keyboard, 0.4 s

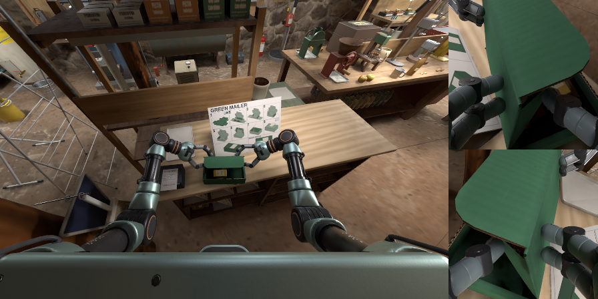R 79 613 404, -81 59 -1, -32 -43 85, 31, tips 0 -25 146, 12 24 147, -12 23 147. L -81 615 400, 80 59 1, -30 42 -85, 32, tips 0 25 146, 12 -25 147, -12 -23 146. Base. Head 0 53. Camera 1618, 0 80 60, 100 0 0

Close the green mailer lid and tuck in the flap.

R> d8 f18 s8 i3 x1 index 0 1 -1 L> a8 f18 s8 i3 x2 thumb 0 -1 -1 index 0 1 0
